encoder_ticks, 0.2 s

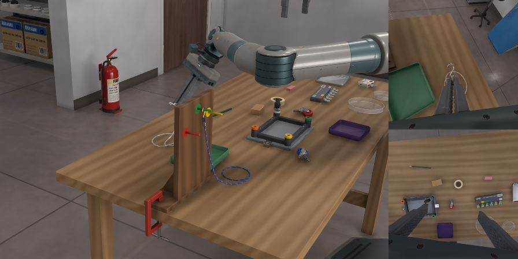R joints 120 8 -95 75 -61 97 -113, 601 30 408, 0 0 -100, 0 -100 0, 128. L joints 85 73 -87 100 57 -83 -60, 630 621 160, 33 41 -85, 94 -6 33, 5. Torso joints 685. Base. Camera -542 1711 764, 65 -65 -40, -70 -72 3
3414,2141,966,2903,1354,3151,767,128,3019,2876,1063,3189,2699,1099,1367,5,685,0,0,2048

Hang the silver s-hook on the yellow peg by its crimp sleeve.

3415,2141,966,2903,1353,3150,767,128,2995,2995,1046,3401,2506,1133,1410,0,685,0,0,2048
